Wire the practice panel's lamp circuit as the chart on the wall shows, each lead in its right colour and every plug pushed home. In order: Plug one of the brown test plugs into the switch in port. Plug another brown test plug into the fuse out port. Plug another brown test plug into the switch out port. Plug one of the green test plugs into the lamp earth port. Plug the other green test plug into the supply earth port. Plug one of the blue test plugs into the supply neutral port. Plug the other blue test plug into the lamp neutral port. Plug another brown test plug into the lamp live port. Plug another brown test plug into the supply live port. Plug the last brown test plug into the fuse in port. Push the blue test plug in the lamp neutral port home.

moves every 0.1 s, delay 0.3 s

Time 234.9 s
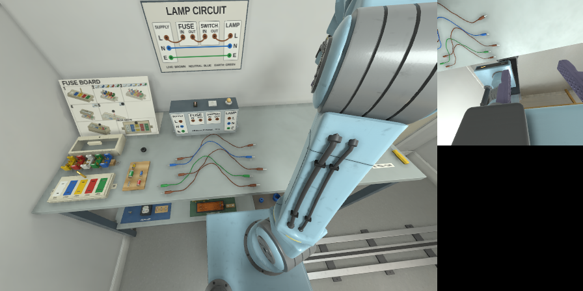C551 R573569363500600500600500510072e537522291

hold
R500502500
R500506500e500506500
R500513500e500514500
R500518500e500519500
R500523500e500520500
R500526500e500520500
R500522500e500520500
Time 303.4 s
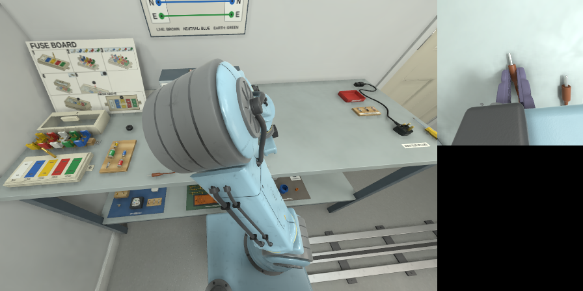C551 R546623343539592502507500400010e493532281

hold
R500492500
R500483501500499500500
R497475504500492500500
R493470510500484500500
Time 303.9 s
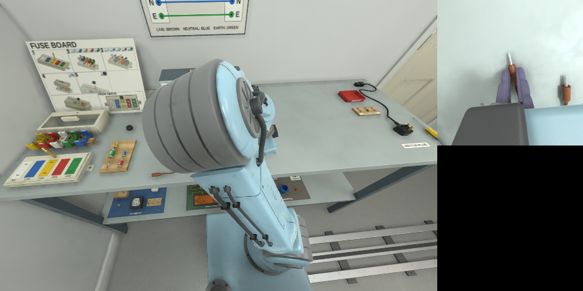C551 R546622343539592502507500400010e493531280

R488470516500478499500
R484473521500473499500e526488483
R481477524501470499500e530487488
R480480526501469500500
R477483529501469500500
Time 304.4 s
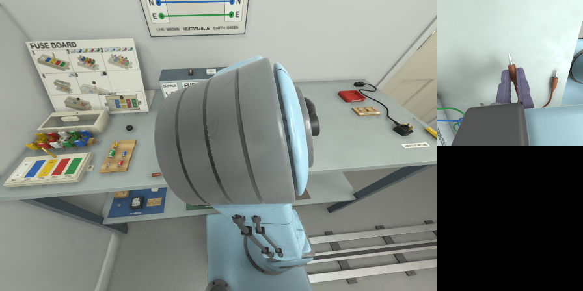C551 R541606350537592515539499408010e503526270

R477486529501471500500
R476487528501472499500
R477489527501473500500e521497513
R477490527501473500500e507500514
R477490527501473500500e494503514
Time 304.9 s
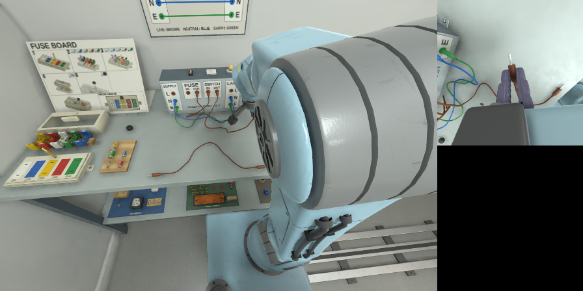C551 R528598365523591534583500444010e520521271

R476490527500473500500e488504516
R478492527500475500500e490504518
R480496525501478500500e492505520
R485507524501483501500
R489515522500489501500
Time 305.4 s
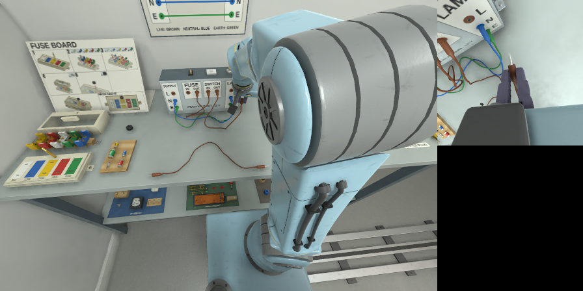C551 R515592380504591541600499492010e518522280

R495514518500495500500
R498508513
R500504508
hold
R500500500
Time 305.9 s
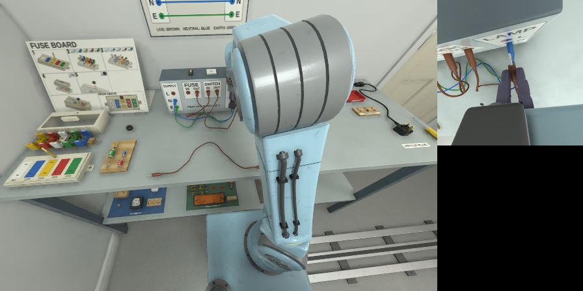C551 R510597391496591542599500510010e512526291

hold
hold
R499500505499501500500
R498500509497501500500
R498500511
R500500510
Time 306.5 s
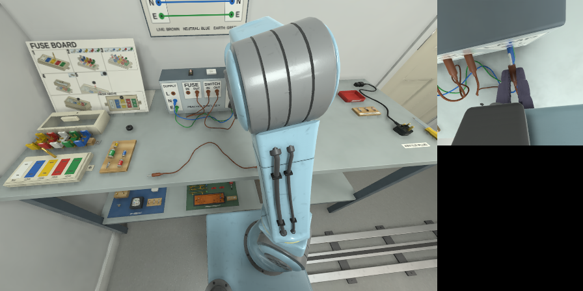C551 R510596392496591542600500510010e511527293

R499501510
R499501512
R499501511
R499501512
R500501510
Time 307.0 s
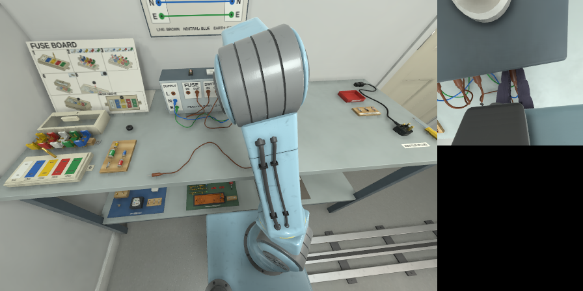C551 R509596397496592539600500509010e508529298

hold
hold
R500501504
R500501500
R500501499
hold
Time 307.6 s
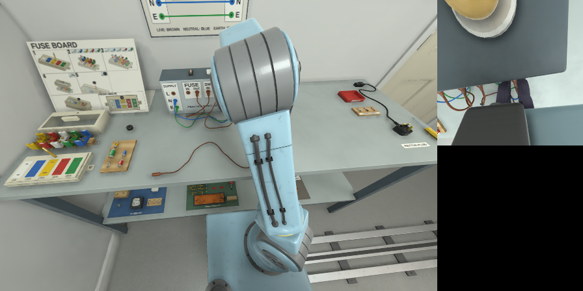C551 R509596399496592538600500509010e508530300

hold
R501500499500500500510
R500500499500500500509
hold
hold
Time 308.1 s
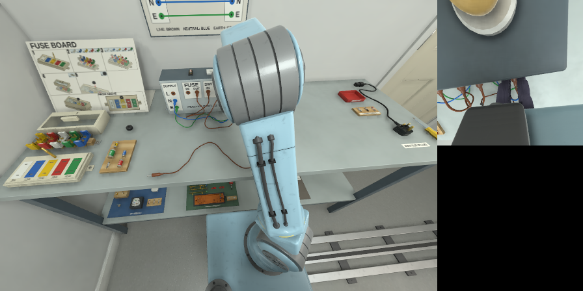C551 R509597398496592540600500510013e508530298

R500496499
R498489497
R491484489500496500500
R481483477500488500500
R473485466500481500500
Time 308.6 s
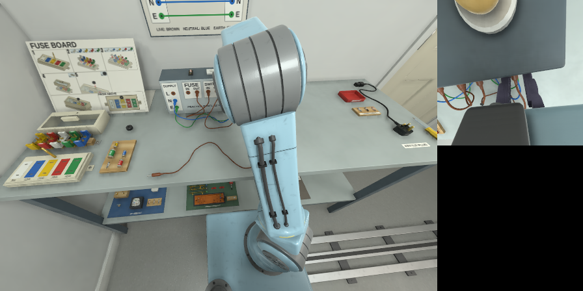C551 R508593397496592540599500510019e509529297

R467488458500477500500
R464491454500475500503
R463493452500473500500
R463496452500473501500
R462500451500472501500
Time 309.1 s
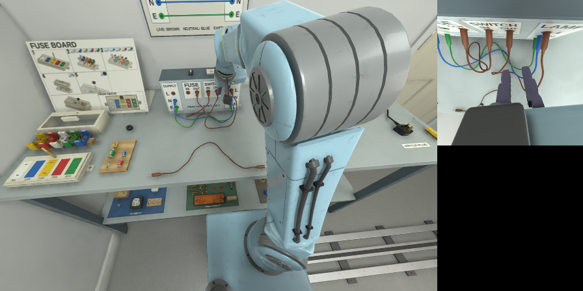C551 R494587378483591536590500544020e522522282

R463505453500473500500
R463510453500474500500
R463514452500473501500
R465518453500474501503
R466522454499475500500
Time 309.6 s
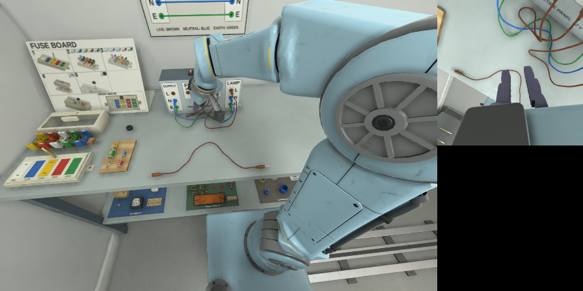C551 R473588351466591523556499583022e534520274

R468525456499476500500
R468528457500476501500
R469529457500476501500
R471529460500478501500
R475527467500482500500e472504498
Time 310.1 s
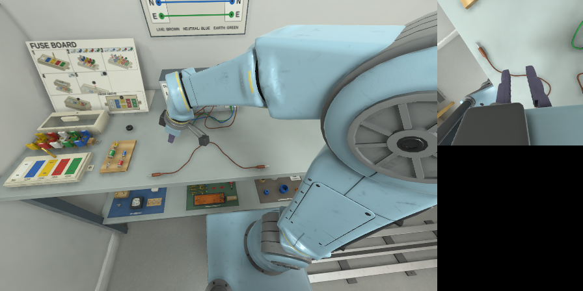C551 R455600326459591505512500599025e530520273

R483523477499488500500
R490520487499493500500
R497513497500497501500
R499506499
hold
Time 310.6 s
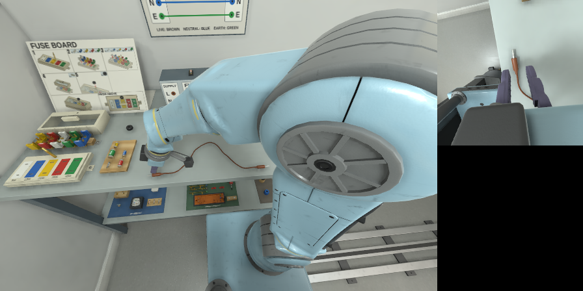C551 R444614311459591492482500598025e518522273

hold
R499505500500501500500
R498511501500502499500
R498514501500502499500
R498515500500502499500
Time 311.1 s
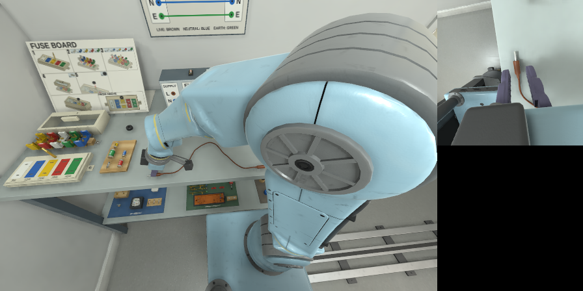C551 R443617310458591492482500598025e516522273

R499514500
R500511501500501500492
R500506502
R500505503500500500490
R500505502500500500480
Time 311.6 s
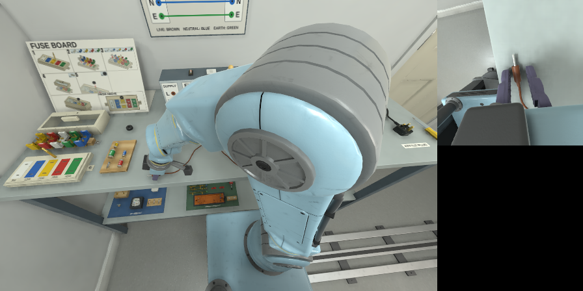C551 R442623311459591493484500599025e511524275

R499505501500500499500
hold
hold
hold
hold
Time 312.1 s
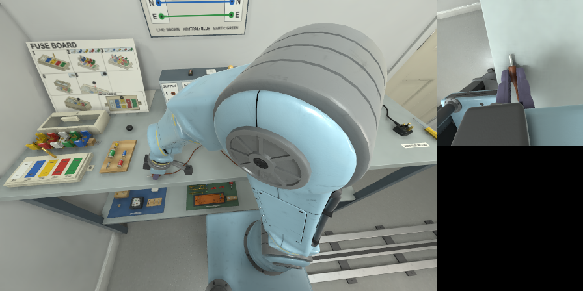C551 R442623311459591494484500599010e511524275

hold
R499497501
R500489503500502499500
R501481512500509500500
R501478524500516500500
R502480534500523500500
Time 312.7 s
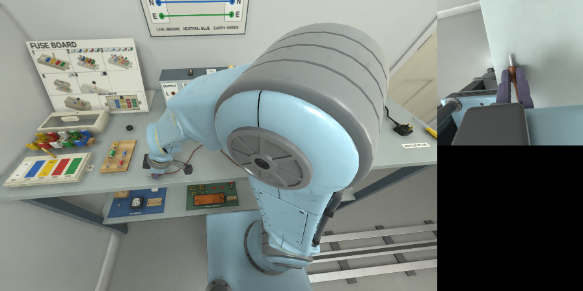C551 R442621312459591494486500599010e512523274

R503483539500528500500
R504485543500530500500e491502496
R504486544501531500500
R503486542501531500500
R504485542500530500500
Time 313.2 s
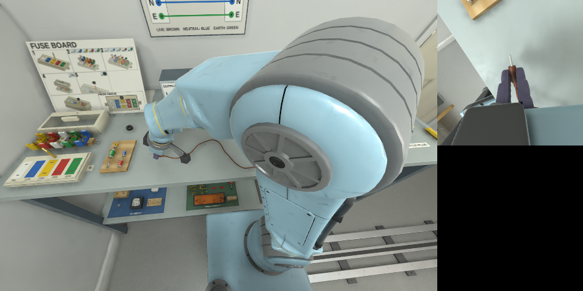C551 R444611330460591512530501595010e513523273

R504486542500530500500
R504486542501530500500e467513497
R505486542501530500500e463516499
R505486540500530500500e462519504
R505487541500530500500e461523509
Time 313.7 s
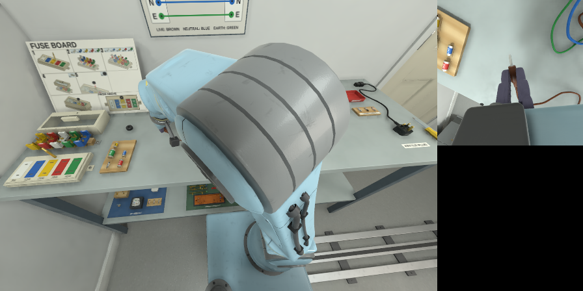C551 R446603354474591532578500563010e499528272

R504489540501527500500
R503494538501520500500
R501500535500513500500
R500502528500507500500
R499502518
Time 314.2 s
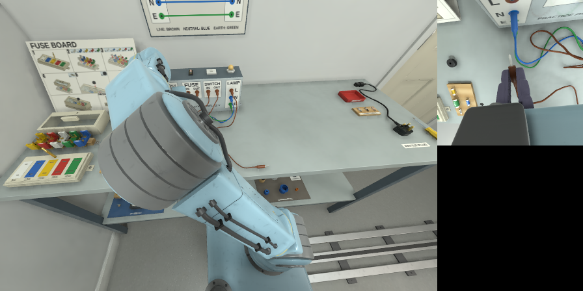C551 R448596376493591542599500516010e480540278

R499500508
hold
R500500500
hold
hold
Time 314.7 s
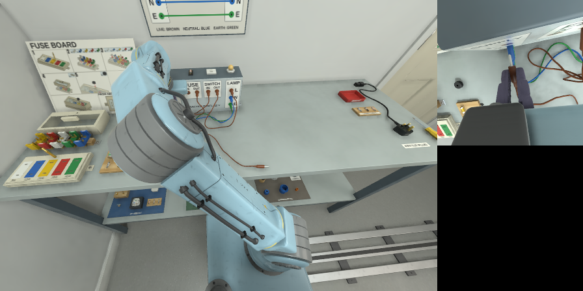C551 R448597385496591542599500510010e476544286

hold
R500500501
R500500506500501500500
R499500510
R499500512
R499499511
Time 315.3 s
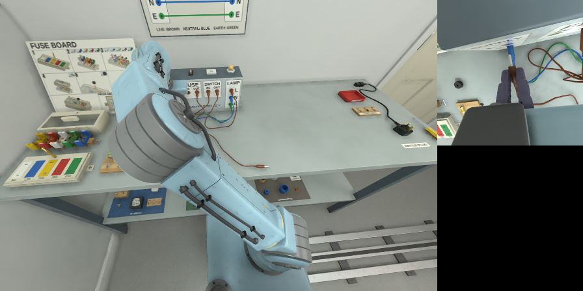C551 R448597386496591542600500510010e476545287

R499499511
R499501513
R499501513
R499501512
R500502511
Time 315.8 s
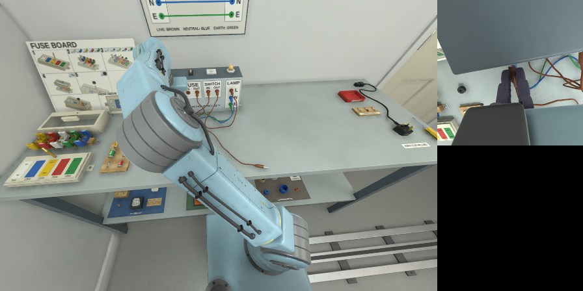C551 R447596391496591542600500509010e475547293

hold
hold
R500501503
R500501500
R500500499
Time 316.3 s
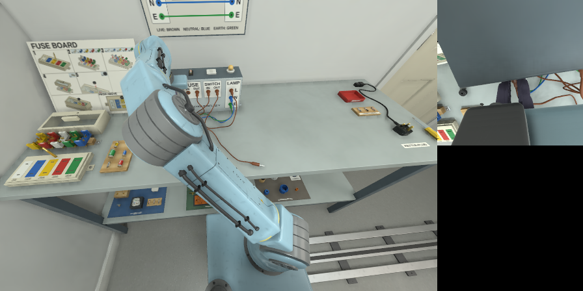C551 R447596393497591541600500509010e475548295

hold
hold
hold
R500500499500500500510
R500500499500500500509
hold
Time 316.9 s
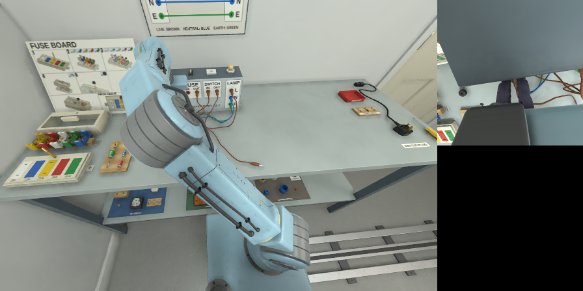C551 R447596393496591542600500510010e475548293

hold
R500499500
R499493498
R499487495500502500500e499499495
R511486487500509500500e499496485
R525489479500517500500e501492475
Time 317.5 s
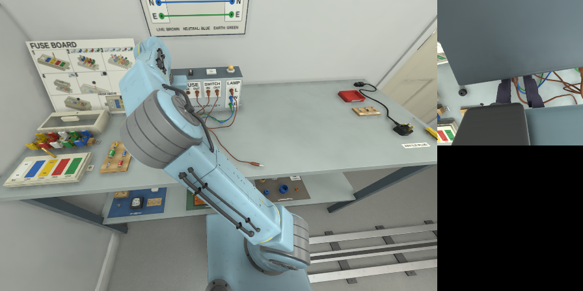C551 R447596392496591542600500510019e475547293

R538492472500524500500e501490468
R546497468500529500503e499492465
R549500466500531500500e497496466
R548502465500531500500e496500469
R548504465499530499500e494504472
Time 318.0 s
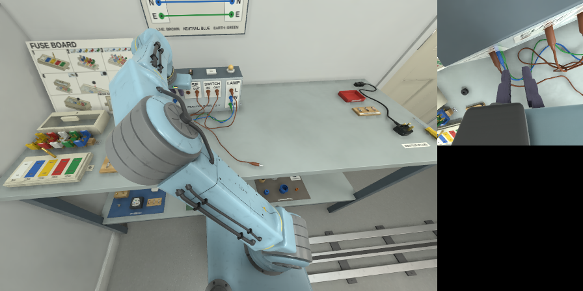C551 R462590380511590541597500474019e475543279

R549506464499531499500
R548509465500531500500
R547511465500530499500
R547514465499531499503
R546517465499530500500
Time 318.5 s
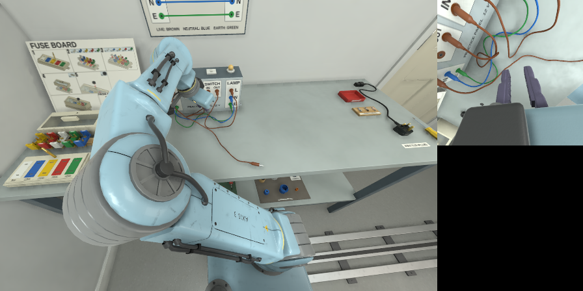C551 R486592363529591530571501430022e472545264

R546519466499530500500
R545521465499530499500
R543522467500529499500
R543522467500528500500
R537522471499524500500
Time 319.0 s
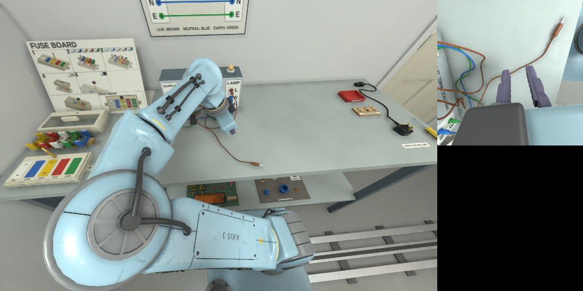C551 R511601344541591509522500403025e466551261

R528521478499519500500
R517519486500512499500
R508515494500506499500
R503508498
R501503500
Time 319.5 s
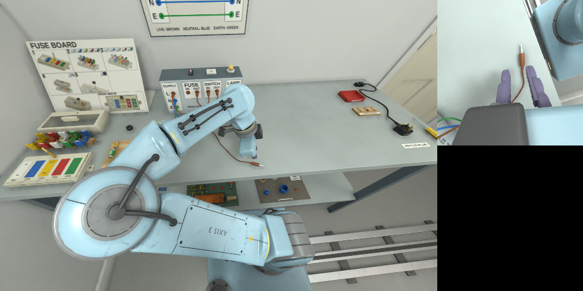C551 R531613329541591491478500402025e460557268

hold
hold
hold
R499504498500501501500
R498509496500502502500
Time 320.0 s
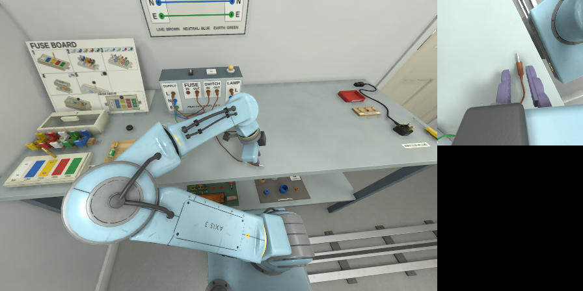C551 R532616328541590490475500403025e459559270

R498512496500502502500
R499513497501501502500
R500512498
R500509499500500501492
R499505499
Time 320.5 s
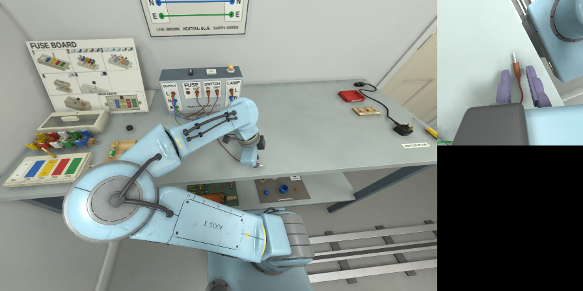C551 R531621326538592489473500404025e459560270

R499501497
R499500497500500500481
hold
hold
hold
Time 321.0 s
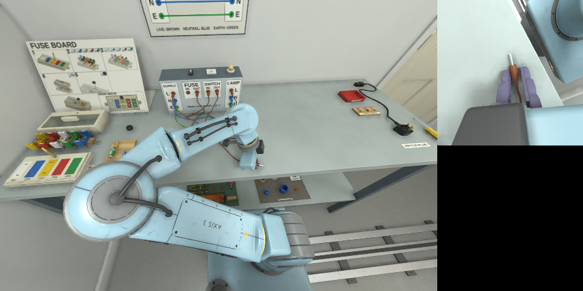C551 R531623325538592489473500404011e458560270

hold
hold
R500492501
R498483502500499500500
R490476509500491500500
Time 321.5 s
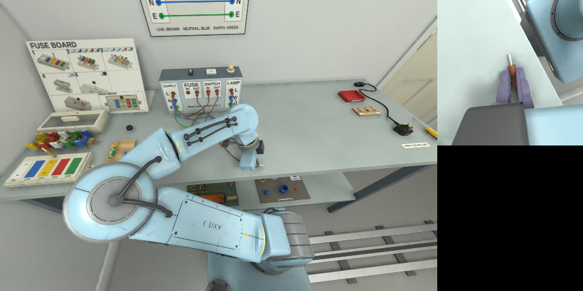C551 R531623325538592489473500404010e458560270

R480471518500482499500
R471470525500475499500
R466472530500470499500
R464474532500468500500
R464476532500469500500
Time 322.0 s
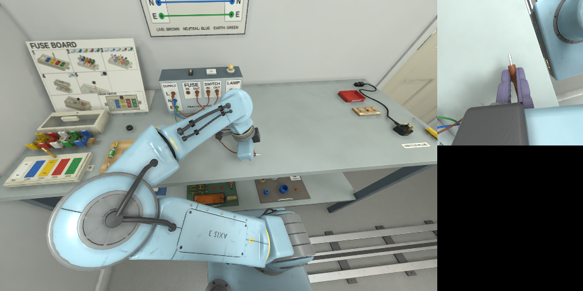C551 R521608334540592501503500400010e463554262

R463478532501469500500
R462480532501468500500
R463483531501468500500
R462485532501468500500
R462488532501468500500
